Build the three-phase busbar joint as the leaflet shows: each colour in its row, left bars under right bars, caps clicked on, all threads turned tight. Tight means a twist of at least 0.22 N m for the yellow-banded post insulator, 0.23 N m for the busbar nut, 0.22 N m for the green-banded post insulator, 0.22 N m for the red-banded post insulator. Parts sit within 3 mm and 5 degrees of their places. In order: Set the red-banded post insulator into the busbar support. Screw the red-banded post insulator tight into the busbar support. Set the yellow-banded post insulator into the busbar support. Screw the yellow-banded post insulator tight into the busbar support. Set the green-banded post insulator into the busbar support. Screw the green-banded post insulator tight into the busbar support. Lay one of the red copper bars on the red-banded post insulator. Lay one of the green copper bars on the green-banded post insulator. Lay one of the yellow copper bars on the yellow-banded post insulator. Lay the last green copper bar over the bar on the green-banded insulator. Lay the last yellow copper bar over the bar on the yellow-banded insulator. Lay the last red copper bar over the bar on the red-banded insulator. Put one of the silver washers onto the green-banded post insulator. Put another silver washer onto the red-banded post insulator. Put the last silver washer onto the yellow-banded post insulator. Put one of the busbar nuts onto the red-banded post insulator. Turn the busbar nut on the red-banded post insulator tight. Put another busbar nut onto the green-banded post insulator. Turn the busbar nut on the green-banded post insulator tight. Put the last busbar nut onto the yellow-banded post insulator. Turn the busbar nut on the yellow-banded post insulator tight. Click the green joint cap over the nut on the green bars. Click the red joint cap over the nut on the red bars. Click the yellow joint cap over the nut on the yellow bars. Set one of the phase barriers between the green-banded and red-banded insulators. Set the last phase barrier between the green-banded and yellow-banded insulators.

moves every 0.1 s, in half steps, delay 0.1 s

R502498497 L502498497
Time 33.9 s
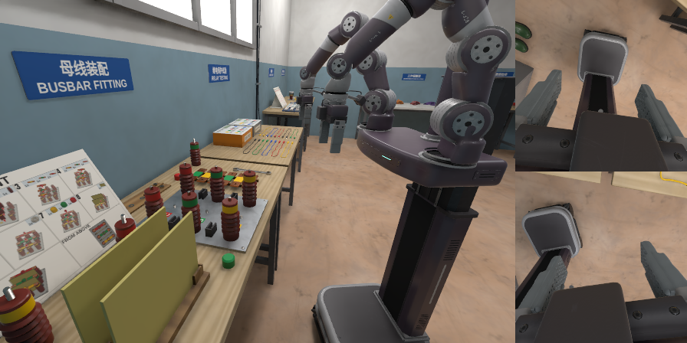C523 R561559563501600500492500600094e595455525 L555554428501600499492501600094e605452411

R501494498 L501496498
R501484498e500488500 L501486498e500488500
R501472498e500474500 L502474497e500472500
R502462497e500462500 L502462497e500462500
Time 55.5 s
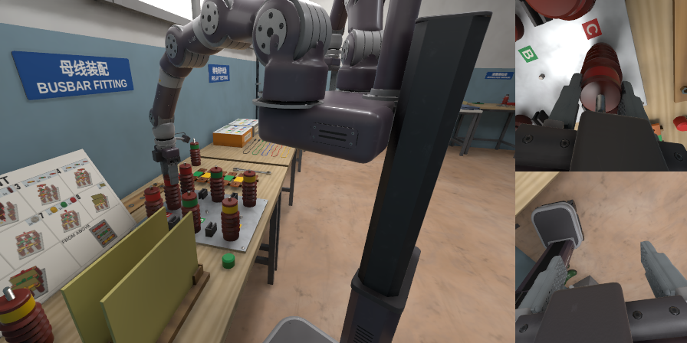C523 R576518524501600499564500577094e574415472 L420594447501600499437501578046e455486415

L497498498500618500500
L497498498500620500500
L497498498500620500500
L497498498500620500500
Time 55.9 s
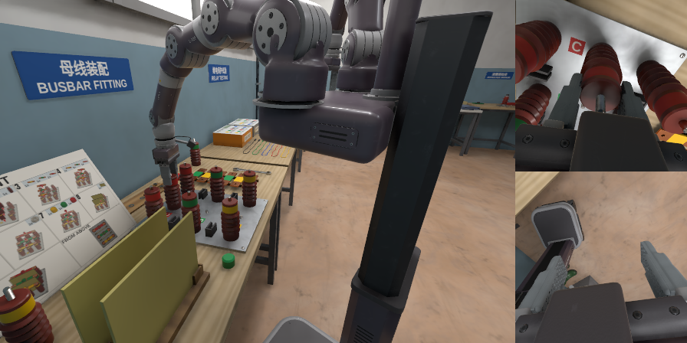C523 R576518524501600499564500577094e574415472 L420594446501600499520501598046e455486415

L497498498500620500500
L498498499500620500500
L498498499500620500500
L498498499500620500500
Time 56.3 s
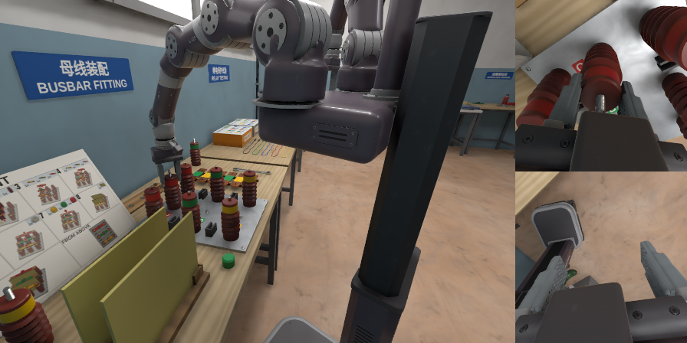C523 R576518524501600499564500577094e574415473 L420594446500600499589500546046e455486415

L498498499500618500500
L498498499500620500500
L498498499500620500500
L500498500500620500500
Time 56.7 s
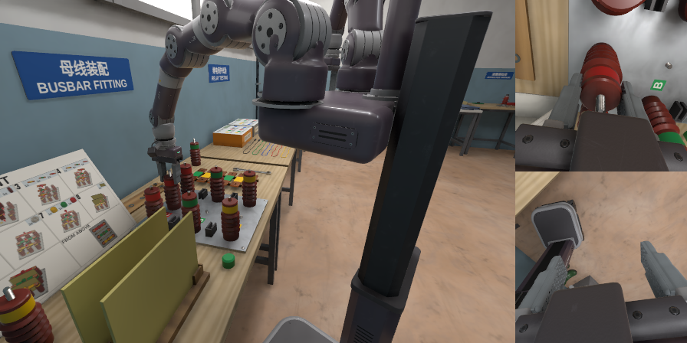C523 R576518524501600499564500577094e574415473 L419594446500600499592499461046e455486415

L500498500500620500500
L500498500500618500500
L501498498500620500500
L501498498500620500500
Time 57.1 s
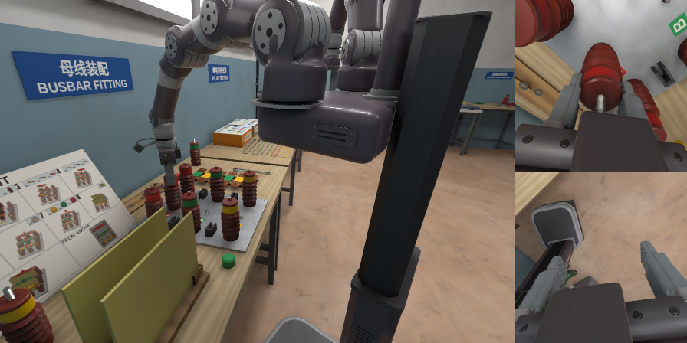C523 R576518524501600499564500577094e574415472 L419594446500600499528499404046e455486415

L501498498500618500500
L501498498500592500500
L501498498500544500500
L500498497500512500500
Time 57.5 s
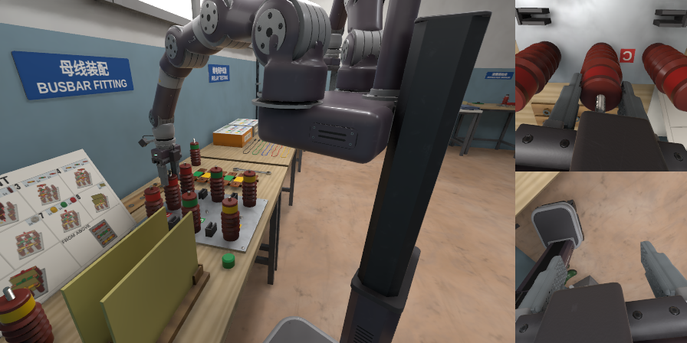C523 R576518524501600499564500577094e574415472 L419594446500600499459500409046e455486415

hold
hold
L500498497500500500510
hold
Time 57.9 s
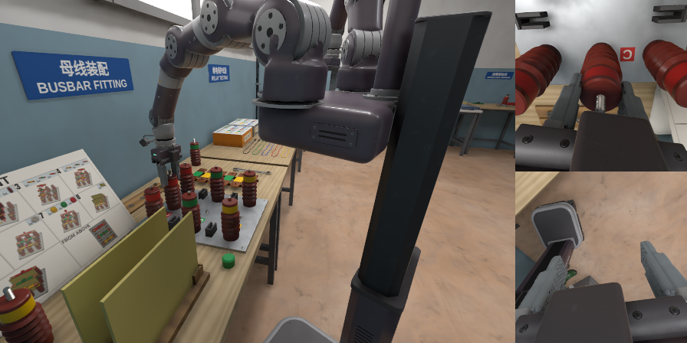C523 R576518524501600499564500577094e574415472 L419594446500600500454500411049e455486415

hold
hold
L502498497500474500500
L502498497500426500500
L502498497500392500500
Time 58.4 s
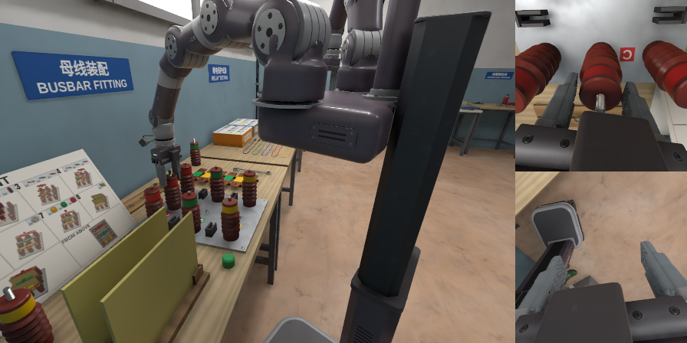C523 R576518524501600499564500577094e574415472 L419594446500600499456500410056e455486415

L501498498500382500500
L500500497500382500500
L500500497500382500500
L500498497500380500500
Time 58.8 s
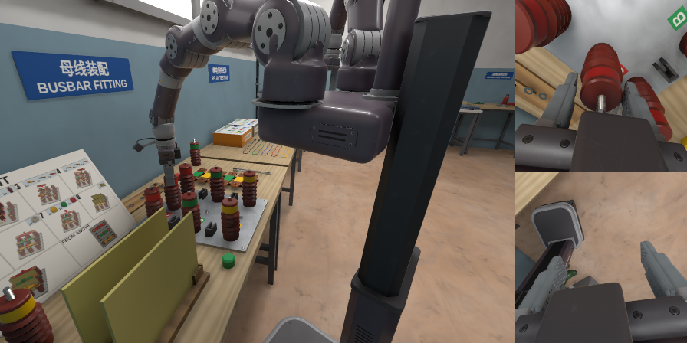C523 R576518524501600499564500577094e574415472 L419594446500600499542499409056e455486415

L501498498500382500500
L502498497500382500500
L502498497500380500500
L500498497500382500500e495498504
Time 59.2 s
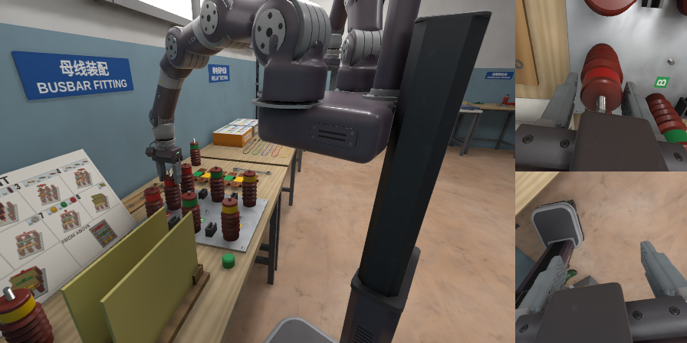C523 R576518524501600499564500577094e574415472 L419594446500600499597499475056e455486415

L500498497500382500500
L500498497500382500500
L501498498502382501500
L501498498502382501500
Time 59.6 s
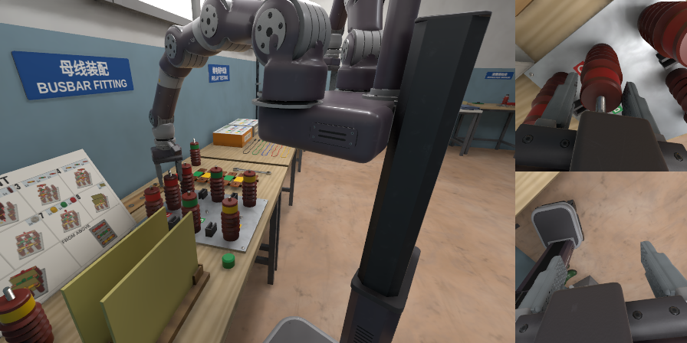C523 R576518524501600499564500577094e574415473 L419594446501600499581500559056e455486415

L502498497500380500500
L501498496501380498500
L500498497500382500500
L500498497500382500500
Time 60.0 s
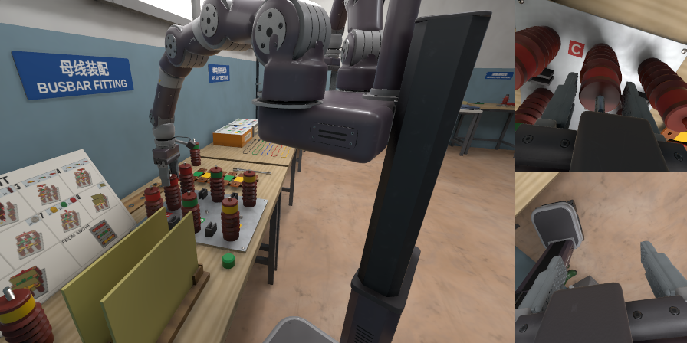C523 R576518524501600499564500577094e574415472 L419594446501600499505501600056e455485415

L501498498500382500500
L502498497502382501500
L502498497502382501500
L500498497500380500500
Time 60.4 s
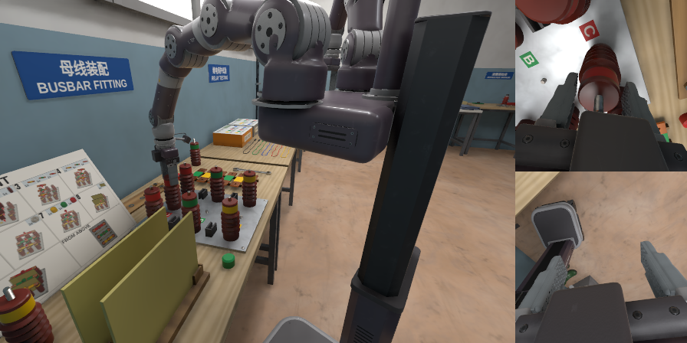C523 R576518524501600499564500577094e574415473 L419594446500600499426501567056e455485415

L498498499500380500500
L500498497500382500500
L502500497500382500500
L501498498500408500485
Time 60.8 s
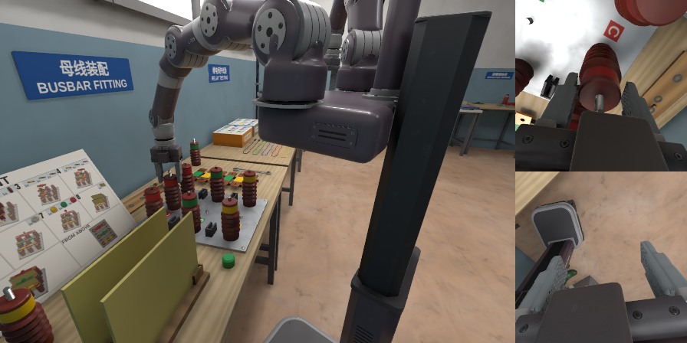C523 R576518524501600499564500577094e574415473 L419594446501600499401501485056e455486415

L501498498500456500500
L500498497502488501500
hold
L500498497500526500493
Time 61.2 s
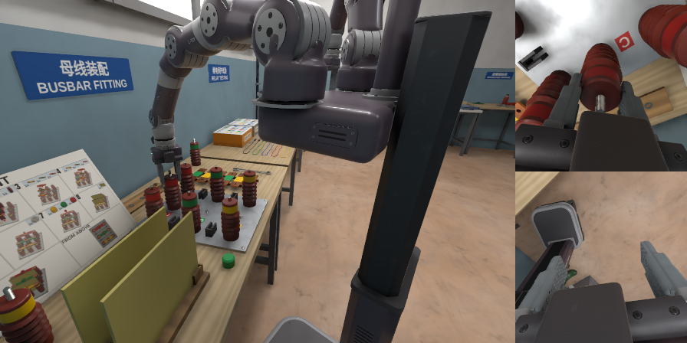C523 R576518524501600499564500577094e574415472 L419594447501600499416500446046e455486415

L500498497500574500504
L500498497500608500500
L500498497500618500500
L500498497502618501500
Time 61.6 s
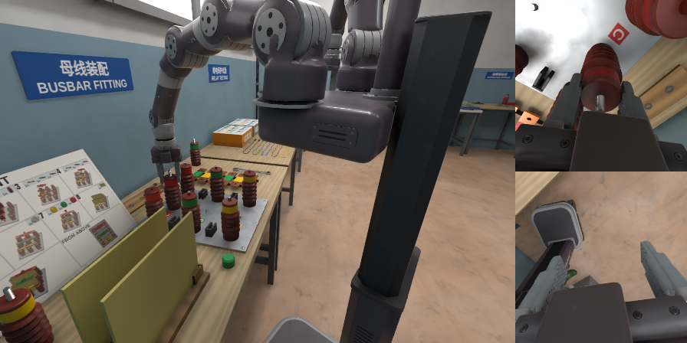C523 R576518524501600499564500577094e574415473 L419594447501600499401501490046e455486415

L500498497502618501500
L498498496500618500500
L498498496500620500500
L498498496500618500500
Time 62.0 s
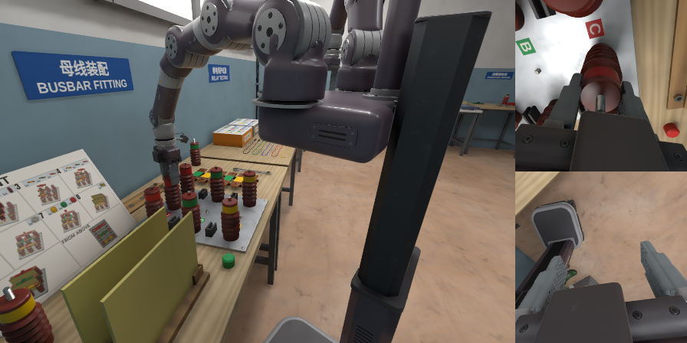C523 R576518524501600499564500577094e574415473 L420594446501600499429501570046e455486415

L497498498500618500500
L497498498500618500500
L497498498500620500500
L498498499500620500500
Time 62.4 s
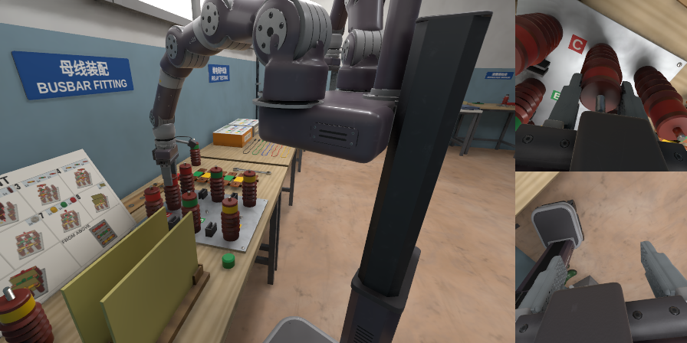C523 R576518524501600499564500577094e574415472 L420594446500600499509501600046e455486415

L498498499500618500500
L498498499500618500500
L498498499500620500500
L498498499500618500500
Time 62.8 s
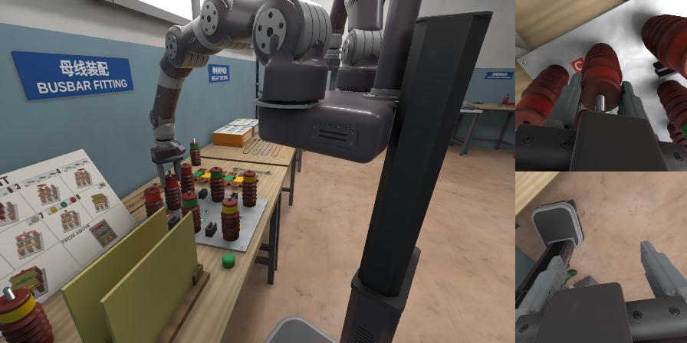C523 R576518524501600499564500577094e574415473 L420594446500600499583500556046e455486415

L498498499500618500500
L498498499500618500500
L498498499500618500500
L498498499500620500500
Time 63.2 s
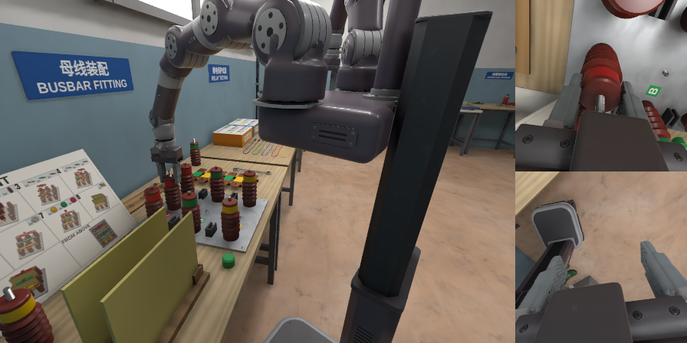C523 R576518524501600499564500577094e574415473 L419594446500600500596500471046e455486415

L500498500500618500500
L500498500500618500500
L501498498500618500500
L501498498500618500500
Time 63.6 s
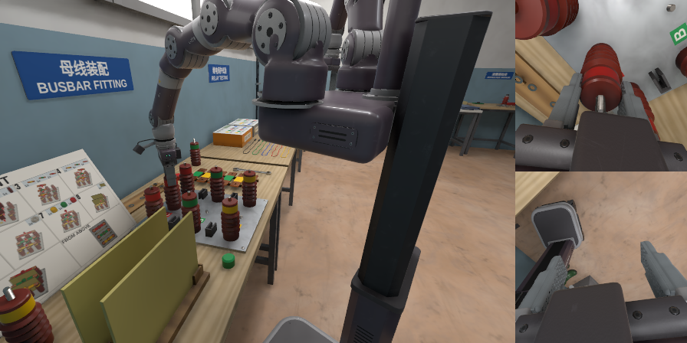C523 R576518524501600499564500577094e574415473 L419594446501600500538499407046e455486415

L501498498500618500500
L500498497500594500500
L500498497500546500500
hold
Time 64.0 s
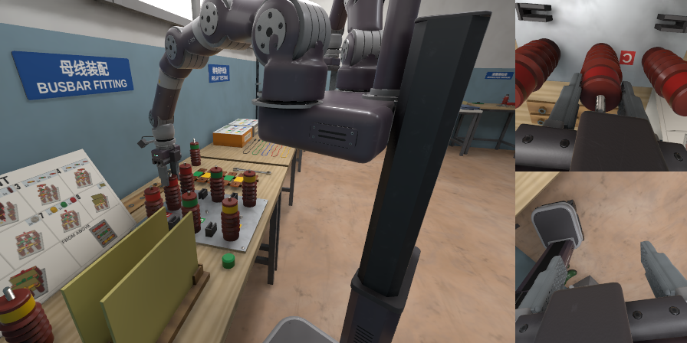C523 R576518524501600499564500577094e574415473 L419594446501600499464500407046e455486415

hold
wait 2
L500498497500500500510
hold
hold
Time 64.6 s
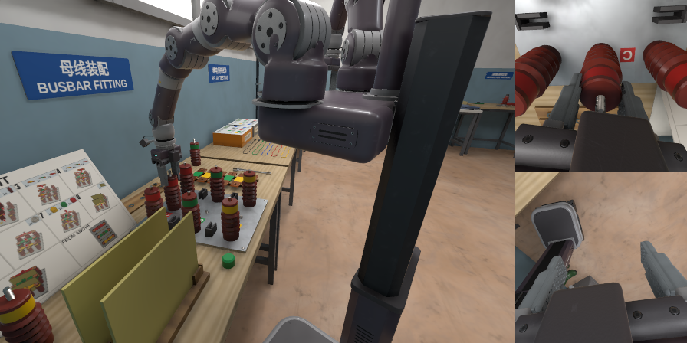C523 R576518524501600499564500577094e574415473 L419594446501600499454500411046e455486415

hold
L502498497500474500500
L502498497500426500500
L501498498500392500500
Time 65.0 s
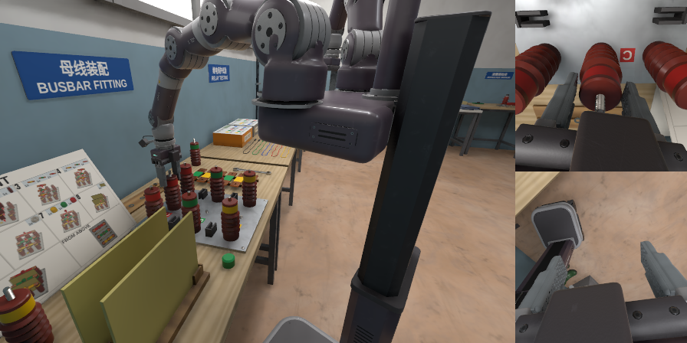C523 R576518524501600499564500577094e574415473 L419594446501600499461500408056e455486415

L501498498500382500500
L500498497500382500500
L501498496500382500500
L501498496500382500500
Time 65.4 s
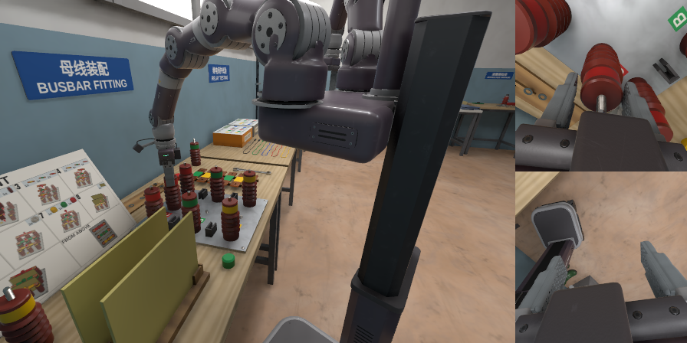C523 R576518524501600499564500577094e574415472 L419594447501600500542499409056e455486415

L501500498500382500500
L501500498500380500500
L502498497500380500500
L501498496500382500500
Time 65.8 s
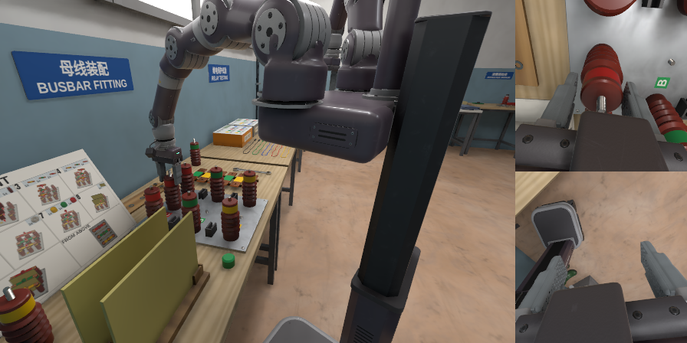C523 R576518524501600499564500577094e574415472 L419595447500600499593500464056e455486415

L500498497500382500500
L501498498500380500500
L501498498501382498500
L501498496501382498500
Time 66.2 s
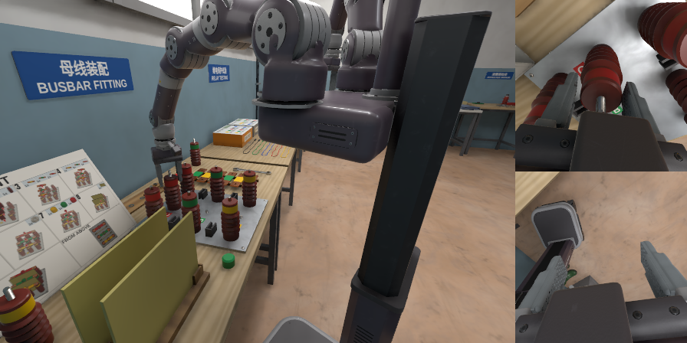C523 R576518524501600499564500577094e574415473 L419594447500600499581501559056e455486415

L501498496500382500500
L501498498500382500500
L501498498500382500500
L500498497500382500500
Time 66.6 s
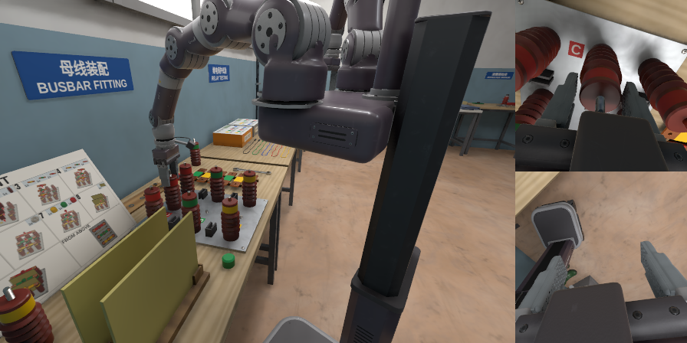C523 R576518524501600499564500577094e574415473 L419594446501600499505501600056e455486415

L500498497500382500500
L501498498502380501500
L501498498502380501500
L501498496500382500500
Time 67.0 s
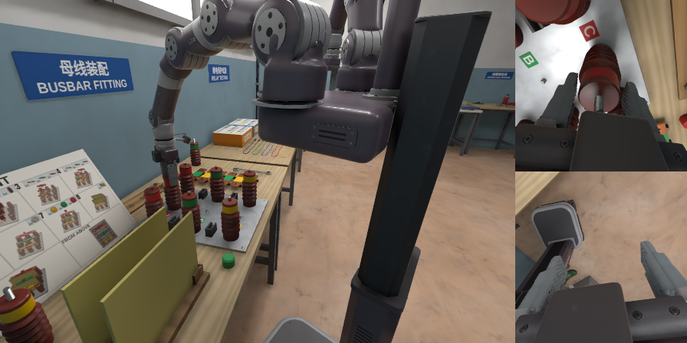C523 R576518524501600499564500577094e574415473 L419594447500600499426501567056e455486415

L501500496500382500500
L501500498500382500500
L501498498500382500500
L500498497500408500485
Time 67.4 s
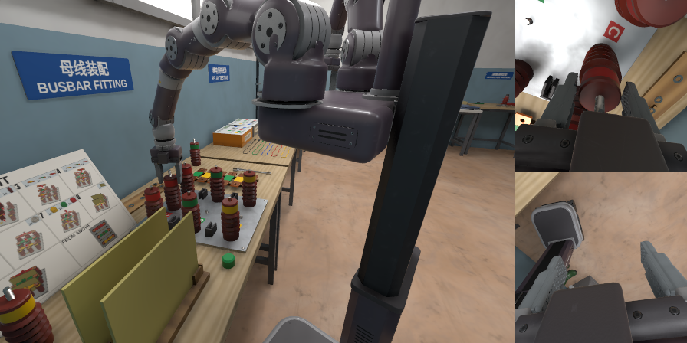C523 R576518524501600499564500577094e574415473 L419595446501600499401501485056e455487415

L500498497500454500500
hold
hold
L500498497502528501500
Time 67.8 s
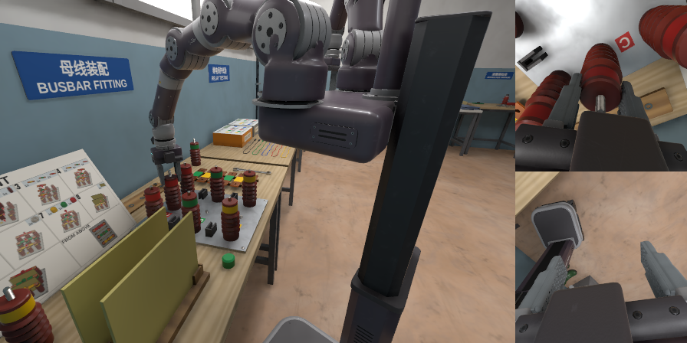C523 R576518524501600499564500577094e574415473 L419595447501600499416500445047e455487415

L500498497502574501493e496496505
L500498497500608500500
L500498497502618501500
L500498497502618501500
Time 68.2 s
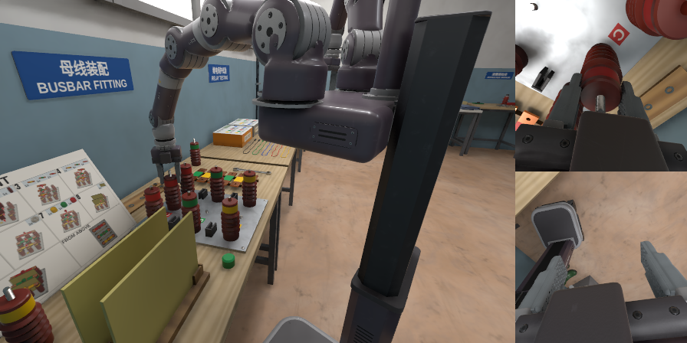C523 R576518524501600499564500577094e574414473 L419595447501600499401501489046e455486415

L500498497502618501500
L498498496502618501500
L498498496500618500500
L497498498500620500500
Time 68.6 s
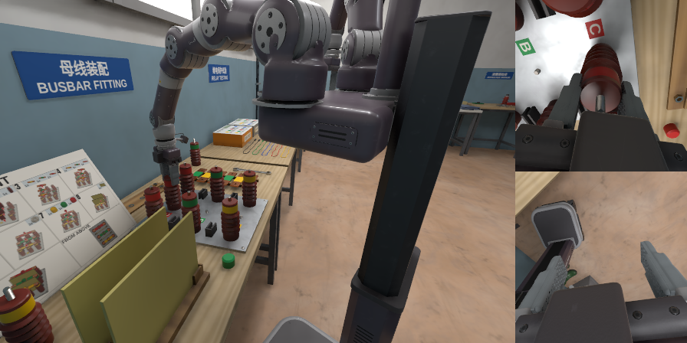C523 R576518524501600499564500577094e574414473 L420595446500600499429501570046e455486415

L497498498500618500500
L497498498500618500500
L497498498500620500500
L498498499500618500500
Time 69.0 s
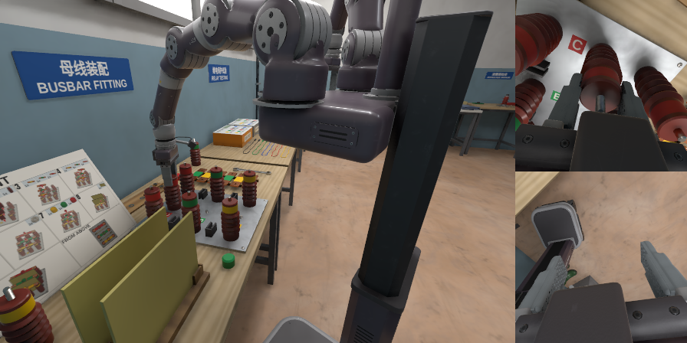C523 R576518524501600499564500577094e574414473 L420595446500600499510501600046e455486415

L498498499500618500500
L498498499500618500500
L498498499500620500500
L498498499500620500500
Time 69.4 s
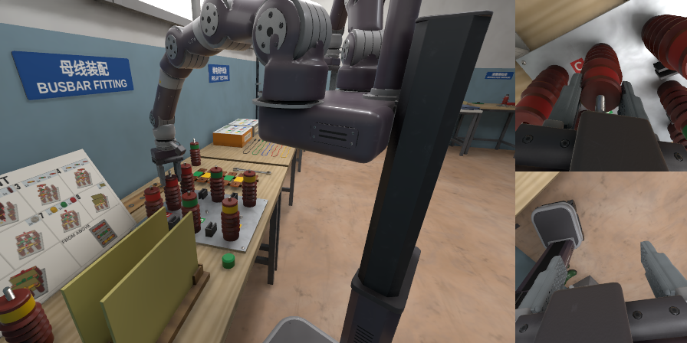C523 R576518524501600499564500577094e574415473 L420595446500600499583500556046e455486415

L498498499500618500500
L498498499500618500500
L498498499500618500500
L498498499500618500500
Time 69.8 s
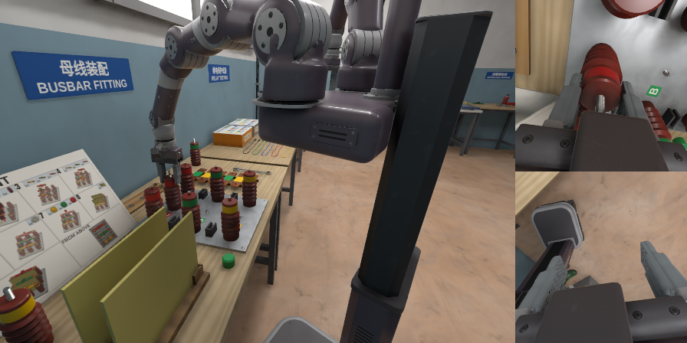C523 R576518524501600499564500577094e574415473 L419595446500600500598500481046e455486415

L500498500500618500500
L500498500500618500500
L501498498500620500500
L501498498500618500500
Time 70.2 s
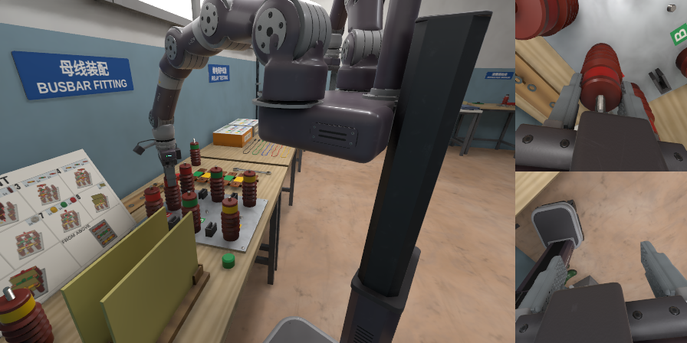C523 R576518524501600499564500577094e574415473 L419595446501600500538499407046e455486415

L500498497500618500500
L500498497500592500500
L500498497500546500500
hold
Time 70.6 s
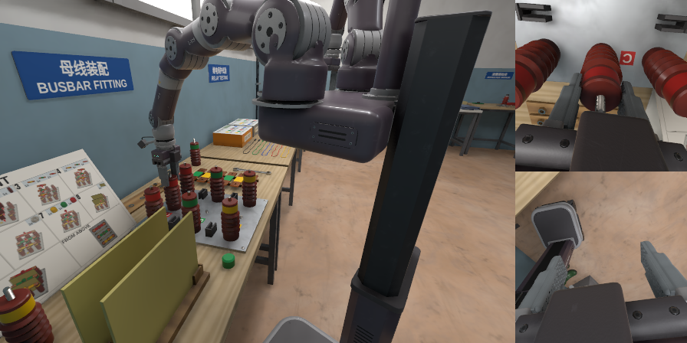C523 R576518524501600499564500577094e574414473 L419595446501600499459500409046e455487415

hold
L500498497500500500510
hold
hold
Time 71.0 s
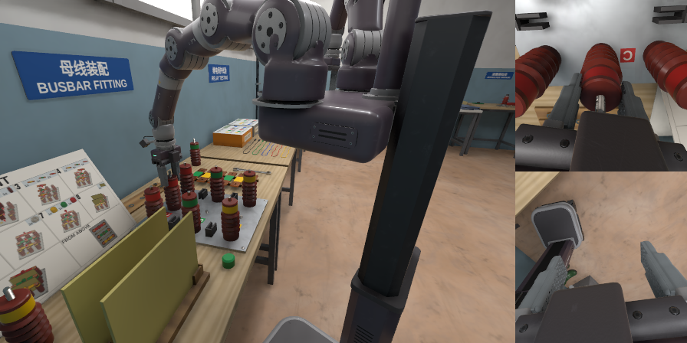C523 R576518524501600499564500577094e574414473 L419595446501600499454500411055e455487415

L502498497
L502498497500492500500
L502498497500454500500
L501498498500414500500
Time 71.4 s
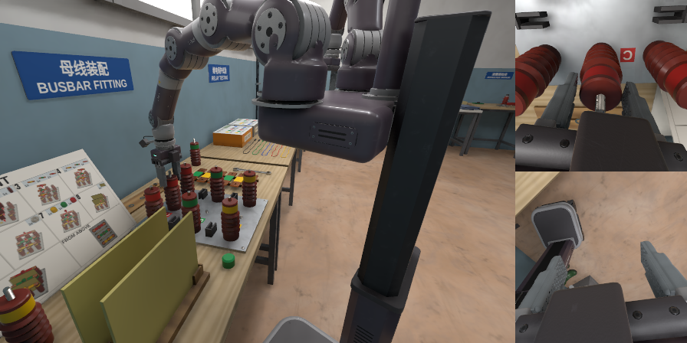C523 R576518524501600499564500577094e574414473 L419595446501600499456500410056e455487415

L500498497500396500500
L500498497500392500500
L501498496500392500500
L501498498500392500500
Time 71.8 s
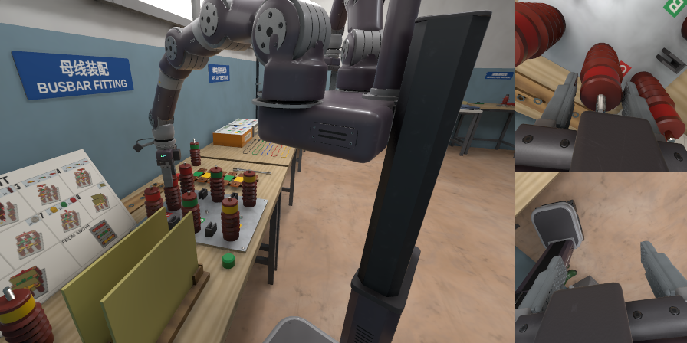C523 R576518524501600499564500577094e574414473 L419595446501600499525499403056e455487415

L501498498500392500500
L501498498500392500500
L500498497500392500500
L500498497500392500500
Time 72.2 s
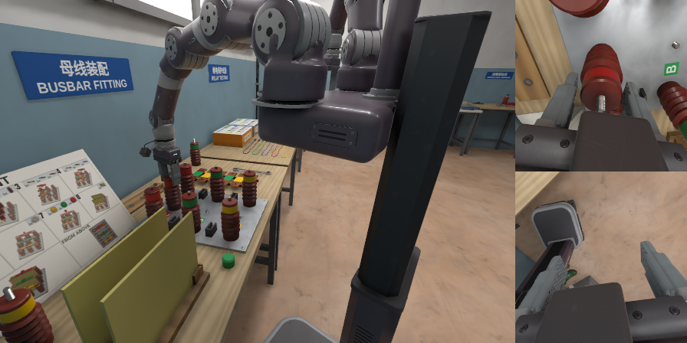C523 R576518524501600499564500577094e574414473 L419595447501600499587499451056e455486415

L501498496500392500500
L502498497500392500500
L501498498500392500500
L501498498500394500500
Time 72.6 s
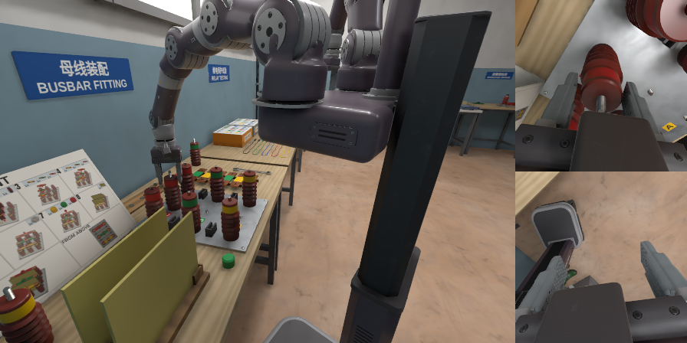C523 R576518524501600499564500577094e574414473 L419595446500600499595500530056e455486415

L500498497500394500500
L500498497500392500500
L501500496500392500500
L502498497500400500487
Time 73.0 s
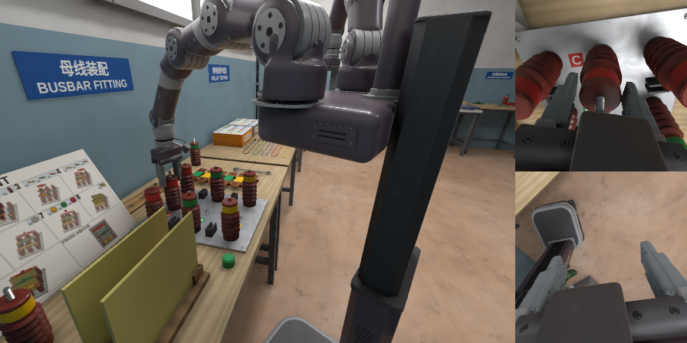C523 R576518524501600499564500577094e574414473 L419595447500600499553501585056e455487415

L501498498502436501500
L501498498502476501500
L501498498503496500494
L501498498501508498500
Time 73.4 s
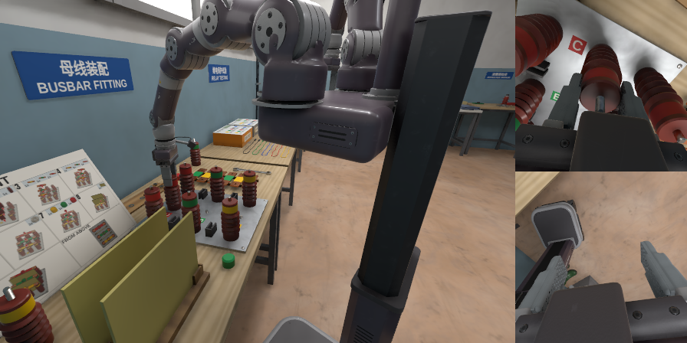C523 R576518524501600499564500577094e574414473 L419595446500600499498501600047e455487415

L501498498501546498500
L501498498501586498500
L501498498501606498500
L500498497501608498500
